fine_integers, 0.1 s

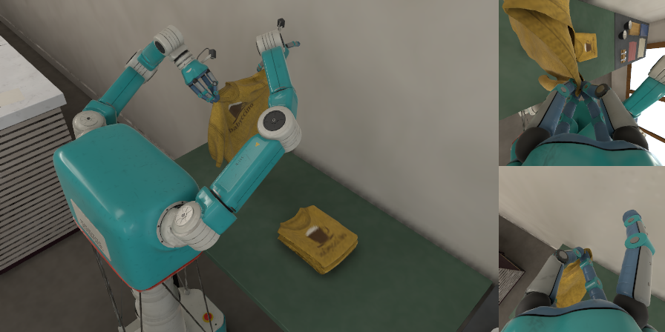R 638 28 1273, 66 46 -59, -2 -77 -63, 0, tips 0 -5 124, 75 0 122, 0 3 127, -75 0 122. L 363 32 1233, 22 -66 -72, 58 -50 64, 0, tips 0 5 124, 9 0 126, 0 -8 126, -5 0 125. Base. Camera -302 -843 1929, 51 55 -67, 73 -68 -1
63830,2811,127251,-23264,3349,-8757,0,0,-523,12392,7526,0,12171,0,313,12668,-7525,0,12155,36340,3176,123264,22221,8436,-386,0,0,519,12405,895,0,12631,0,-767,12607,-528,0,12458,0,0,0

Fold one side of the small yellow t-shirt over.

63944,3840,126000,-23301,2476,-8470,0,0,2182,10273,7590,0,12150,0,-3889,8992,-7593,0,12184,35831,4393,124847,22262,8555,-1374,0,0,-2304,10240,-3129,0,8874,0,3224,9010,3029,0,8975,19,-2,4
